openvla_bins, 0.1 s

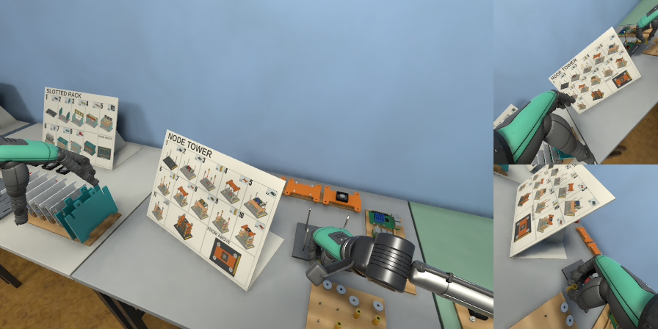R 164 225 538, -1 77 64, -24 -63 74, 3, tips 15 36 124, 24 54 126, 6 54 126, -10 42 58, -22 41 53. L -338 58 424, 0 80 59, -55 50 -67, 96, tips 15 12 123, 21 -106 124, 4 -106 125, -13 -107 122, -28 -104 102. Base. Head 5 34. Camera 612, 0 -80 -59

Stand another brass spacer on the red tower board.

128 114 134 128 140 136 0 128 128 128 128 128 128 128 128 128 128 128 127 128 128 128 128 128 128 128 128 128 255 128 128 128 128 128 128 128 128 128 128 128 128 128 128 128 128 128 128 128 128
